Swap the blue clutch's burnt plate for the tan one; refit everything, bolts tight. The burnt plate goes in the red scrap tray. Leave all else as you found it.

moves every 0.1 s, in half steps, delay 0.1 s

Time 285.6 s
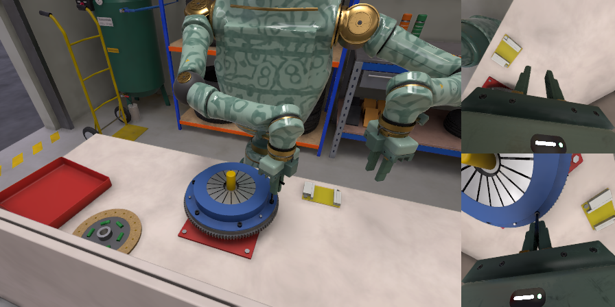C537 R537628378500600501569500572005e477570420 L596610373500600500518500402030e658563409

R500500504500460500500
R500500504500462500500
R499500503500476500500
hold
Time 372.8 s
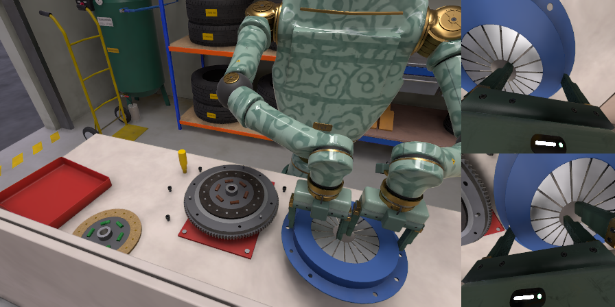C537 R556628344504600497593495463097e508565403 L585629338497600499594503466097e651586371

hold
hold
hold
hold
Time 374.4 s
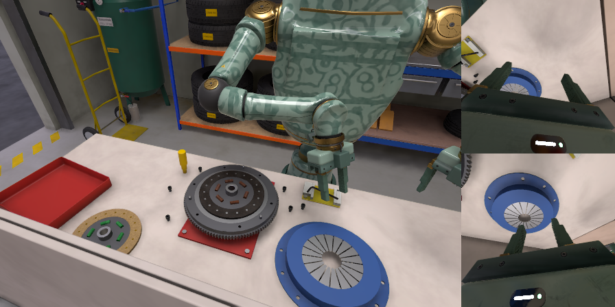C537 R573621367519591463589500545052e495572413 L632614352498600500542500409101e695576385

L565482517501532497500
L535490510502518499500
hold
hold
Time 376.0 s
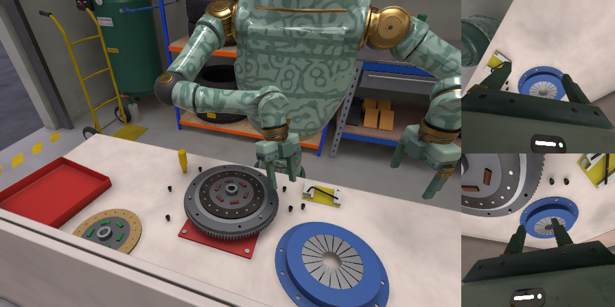C537 R539621378519591463589500546052e460572424 L612610367499600500518500402101e672567406

B500446500
B500451500
L503500501 B501458500
B501468500
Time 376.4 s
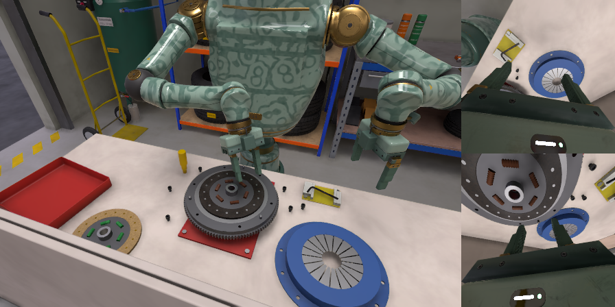C537 R516621386519591463589500546052e438572432 L590610375500600500518500402101e650567414

B500478500
B500488500
hold
hold
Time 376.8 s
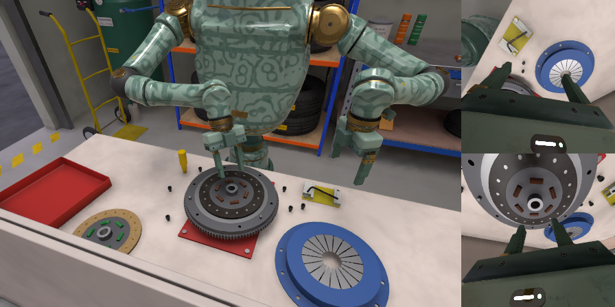C537 R506621389519591463589500546052e428572435 L580610378500600500518500402101e640567417

hold
hold
hold
hold
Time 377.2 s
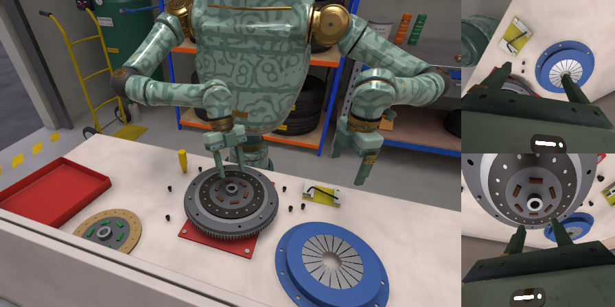C537 R507621389519591463589500546052e428572435 L580610378499600500518500402101e640567417

hold
R499520503
R498542505
R498558505
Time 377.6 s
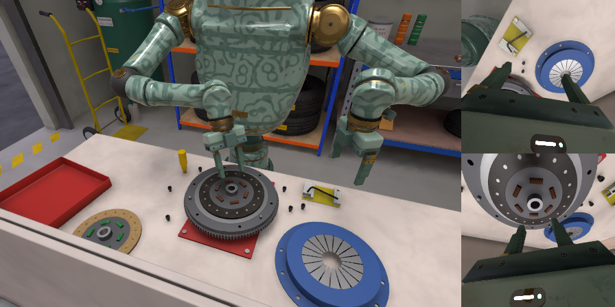C537 R507622389519591463589500546052e428573436 L580610378499600500518500402101e640567417

R497560503
R499552503
R499540503501500502495
R501526502
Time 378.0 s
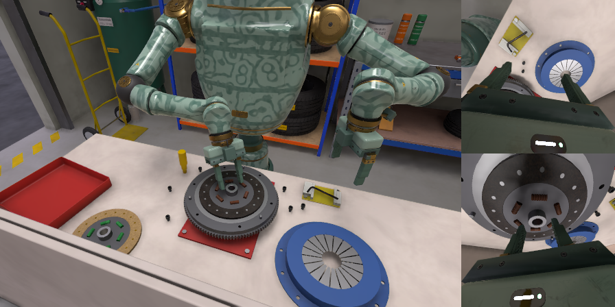C537 R506634390519591464589500546052e429579439 L580610378499600500518500402101e640567417

R501514502500498500495
hold
R498496501500500500460
R498488501500502500460
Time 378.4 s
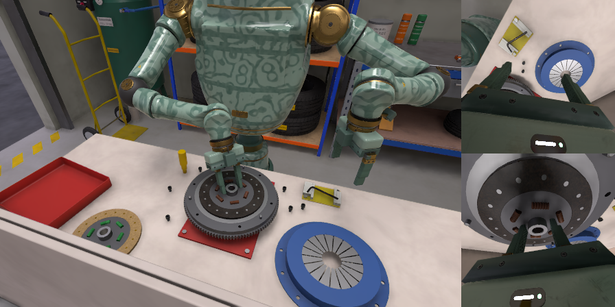C537 R506638390519591464589500546046e430581440 L580610378499600500518500402101e640567417

R500484500500500500490
R502480499497500499490
R501476502497500499490
R499456503
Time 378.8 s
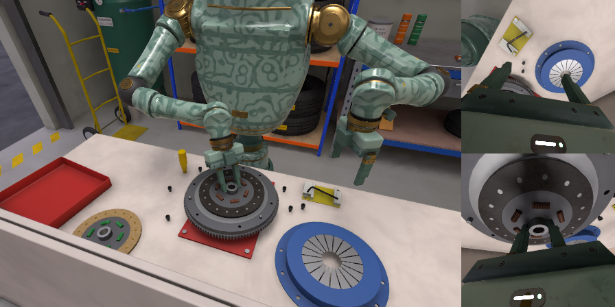C537 R506637390519591464589500546037e430580440 L580610378499600500518500402101e640567417

R490442502500502500500
R451452504502512499500
R408472510504520500500
R382488515504526500500
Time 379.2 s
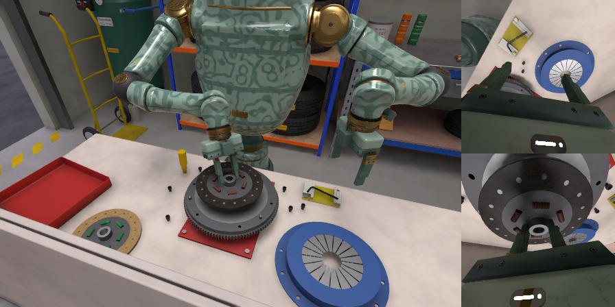C537 R502628390517592464590500543037e426576439 L580610378499600500518500402101e640567417

R376498516504528500500
R376504516503528501500
R376504516503528501500
R376502516503528503500
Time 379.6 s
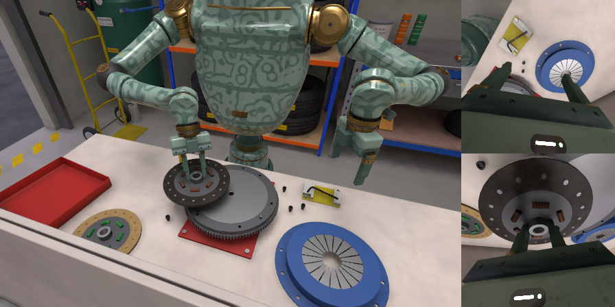C537 R477628393510593465597499525037e410572451 L580610378499600500518500402101e640567417

R376502516503528503500
R376502516501528502500
R376504516501530502500e461472564
R378504517501530502500e467472559
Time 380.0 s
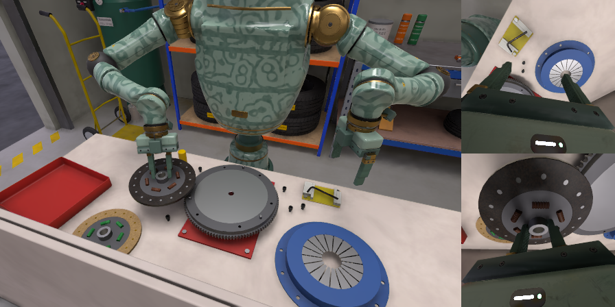C537 R451630395502594466600499504037e399568466 L580610378499600500518500402101e640567417

R378504517499528503500e472474556
R378506515499528503500
R378506515499528503500
R378504517499528503500
